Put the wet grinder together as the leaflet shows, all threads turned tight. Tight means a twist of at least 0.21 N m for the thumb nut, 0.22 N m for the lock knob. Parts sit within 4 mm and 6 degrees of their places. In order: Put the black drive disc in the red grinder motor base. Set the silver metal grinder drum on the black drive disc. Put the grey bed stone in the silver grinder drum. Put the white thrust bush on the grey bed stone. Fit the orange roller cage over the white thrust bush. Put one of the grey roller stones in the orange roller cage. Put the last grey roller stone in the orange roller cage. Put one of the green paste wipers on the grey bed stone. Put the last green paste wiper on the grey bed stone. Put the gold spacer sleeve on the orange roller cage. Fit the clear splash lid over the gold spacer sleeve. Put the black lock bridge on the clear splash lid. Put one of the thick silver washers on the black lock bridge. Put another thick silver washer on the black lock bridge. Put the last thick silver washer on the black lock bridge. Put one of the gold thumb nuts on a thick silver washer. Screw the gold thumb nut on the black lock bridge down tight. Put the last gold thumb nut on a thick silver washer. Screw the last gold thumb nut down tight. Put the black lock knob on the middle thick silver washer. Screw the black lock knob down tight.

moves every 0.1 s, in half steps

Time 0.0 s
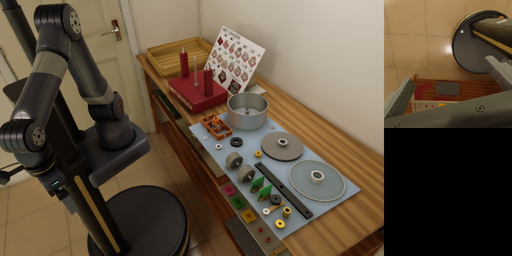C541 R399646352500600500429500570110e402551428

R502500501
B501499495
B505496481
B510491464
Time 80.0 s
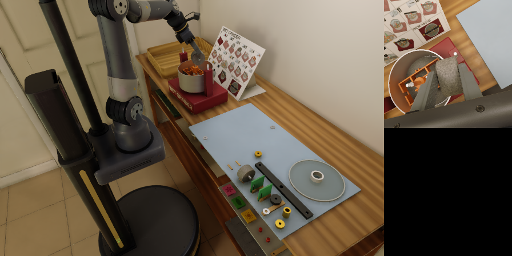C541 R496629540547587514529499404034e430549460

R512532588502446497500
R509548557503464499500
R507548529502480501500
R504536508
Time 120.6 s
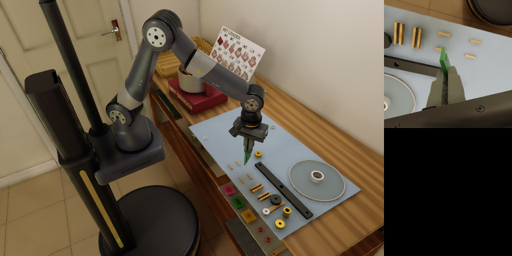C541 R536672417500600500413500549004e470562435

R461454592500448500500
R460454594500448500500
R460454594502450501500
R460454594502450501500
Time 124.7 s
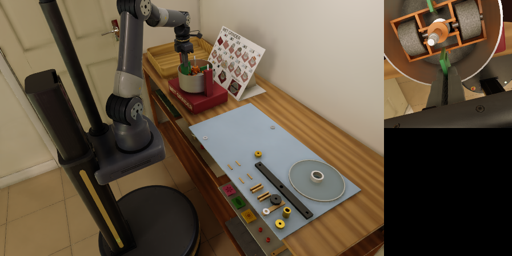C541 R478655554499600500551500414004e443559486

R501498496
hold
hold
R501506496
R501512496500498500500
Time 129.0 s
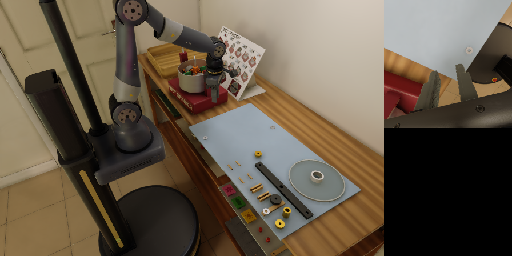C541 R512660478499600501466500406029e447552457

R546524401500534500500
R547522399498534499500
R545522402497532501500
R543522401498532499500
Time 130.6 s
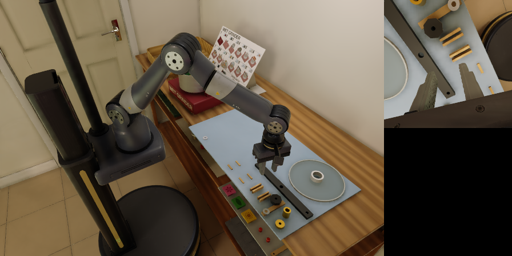C541 R552680393500600501402500478035e484577422

R544522404500532500500
R541522404500532500504
R538520412498530499500
R535518424498526499500
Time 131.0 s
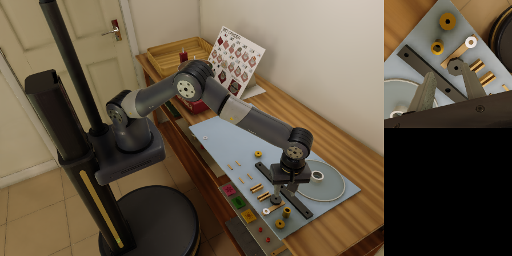C541 R562685373499600501400499502040e492593410

R522522450498518499500
R510524475
R503514492498502499500
hold
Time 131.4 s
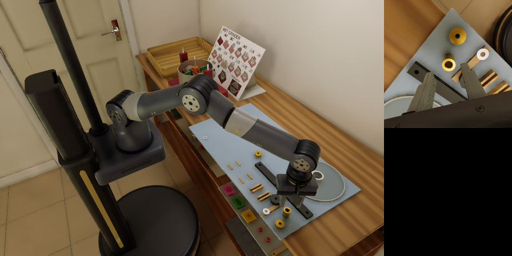C541 R564690367499600500400499508040e495602406

hold
hold
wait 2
R497496505
hold
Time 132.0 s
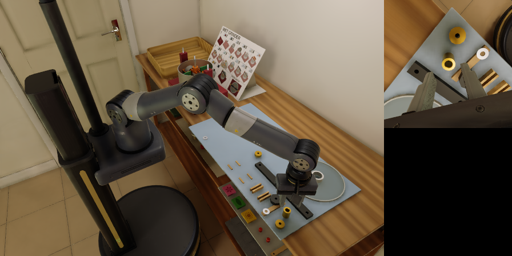C541 R564689368500600500400500508040e495601406

hold
hold
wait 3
R497508501
R497520501
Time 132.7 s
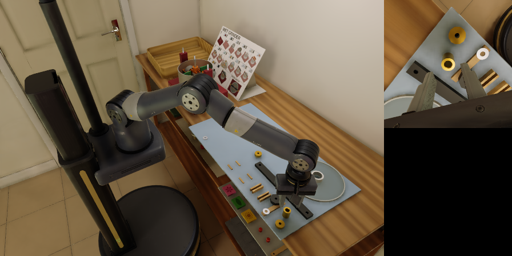C541 R564691368500600500400500508040e495601406

R497534501
R497540501
R497536501
R500528500
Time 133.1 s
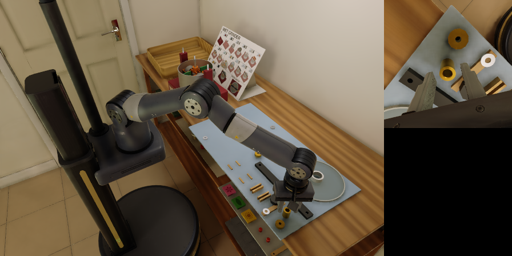C541 R564699368500600500400500508040e496605406

R499522502
R499516502
R499508502
hold
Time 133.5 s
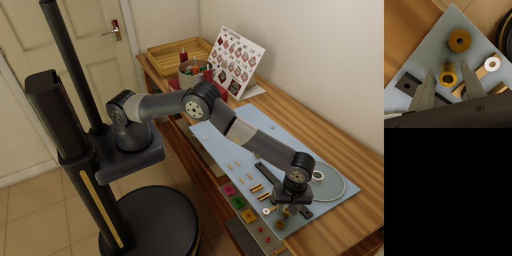C541 R564702368500600500400500508040e497607405

hold
R497496501500502500460
hold
hold
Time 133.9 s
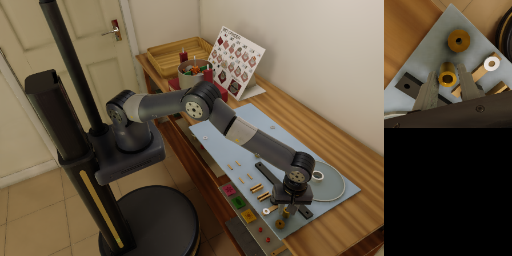C541 R564702368499600500400499509026e497607405

hold
hold
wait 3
R500484500
R497468505
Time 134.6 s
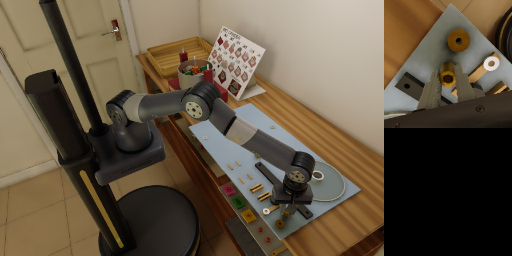C541 R564701368499600500400499508022e497607405

R488456525
R478452550
R469450573
R462454588
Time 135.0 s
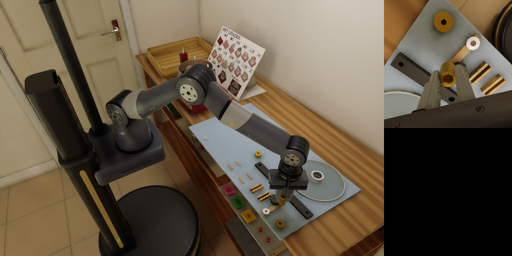C541 R560691377500600500400500509022e493593411

R457454594500502500500
R459456593
R460456591
R459456593
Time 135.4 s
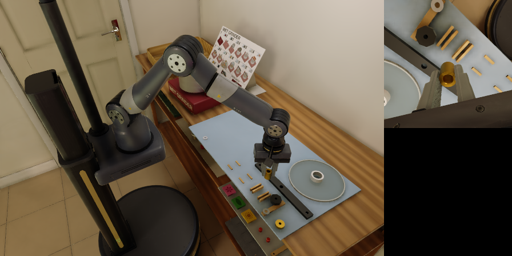C541 R551682397500600500400500509022e485577423

R459456593502502501500
R459456593
R460456591
R460456591
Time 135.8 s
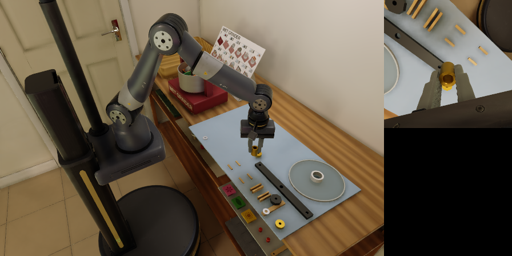C541 R542672418500600500401500510022e474565435

R461458592500502500500
R460456594
R460456591
R461456589502502501500
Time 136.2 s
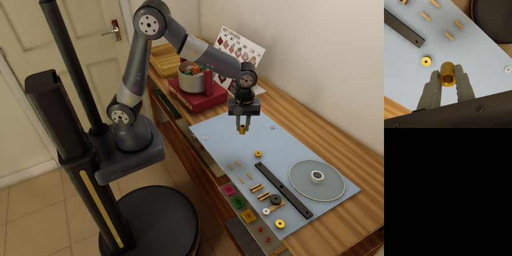C541 R533663438500600499401500511022e463557444

R461456592
R460458591
R460458591
R461456592
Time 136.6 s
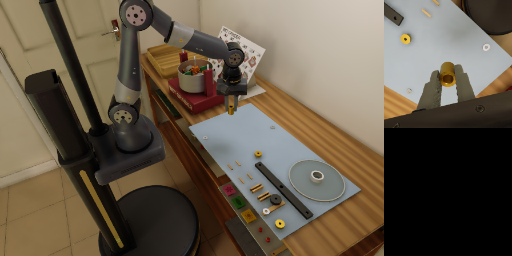C541 R524654458500600500401500512022e452553451

R462456591502502501500
R461458589
R461458589
R461456592500502500500
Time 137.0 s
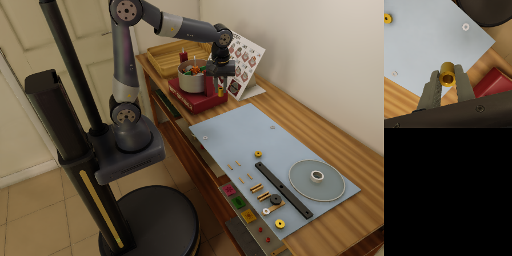C541 R515645478499600500401500513022e443550454

R463458593
R463460593
R465464594503502499500
R465466597
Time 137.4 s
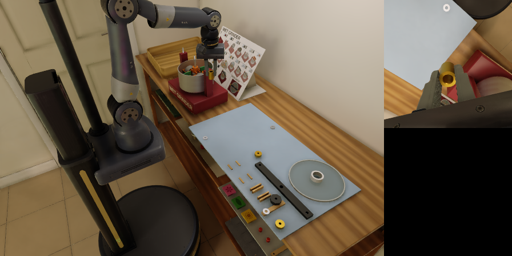C541 R507636498500600499401500515022e439550457

R467472598
R468476600
R470480601502502501500
R472486602
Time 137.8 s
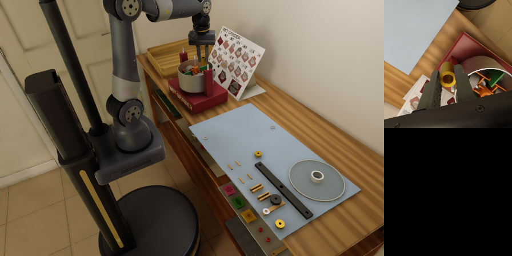C541 R500631520500600500401500515022e440551464

R473490603
R475494604
R475496604500502500500
R476498602
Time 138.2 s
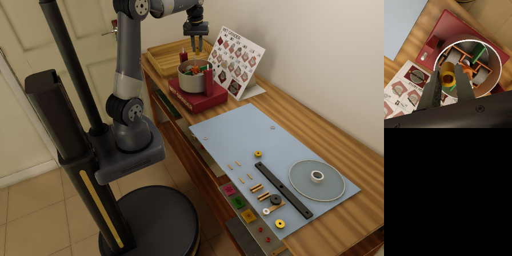C541 R494630543500600499401500516022e445555477

R479500592502502501500
R482502580
R488510553
R492518526
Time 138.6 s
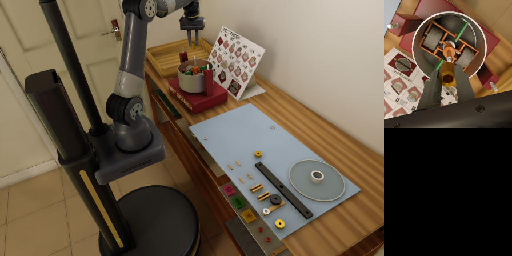C541 R490631561499600499401500517022e448561489

R498512506
hold
hold
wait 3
R501498496
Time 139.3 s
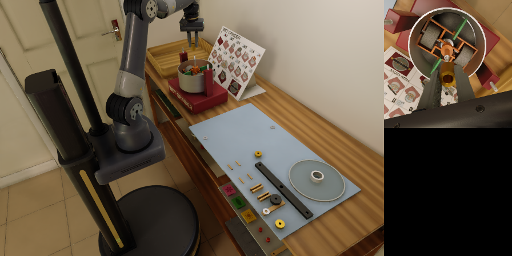C541 R490633562499600500401500517022e448562490

R500498493
hold
R501498496
hold
hold
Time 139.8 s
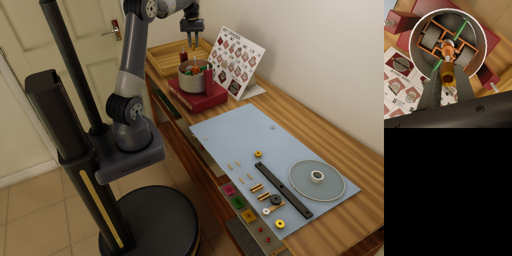C541 R490633561499600500401500517022e448562489

R501514498
R501528498
R501532498
R499530497
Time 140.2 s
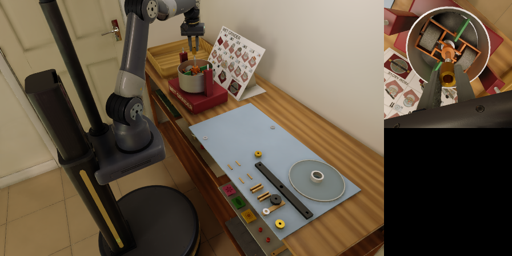C541 R490639562499600500401499517022e448562490

R499526497
R499522497
R499522497
R499524497
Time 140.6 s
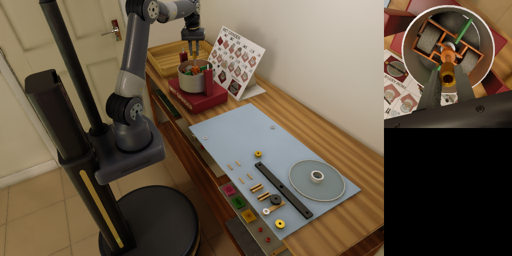C541 R490645562499600500401500517022e449563491

R499524497
R499528497
R499536497
R499544497
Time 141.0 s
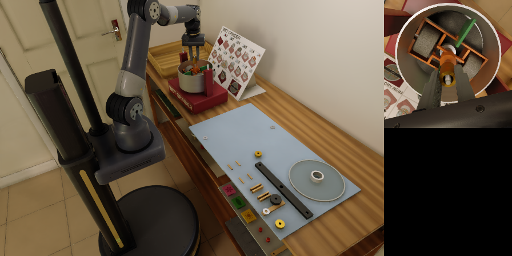C541 R490652561499600500401499517022e450564493

R499536497
R499522497
R499510497
hold
hold
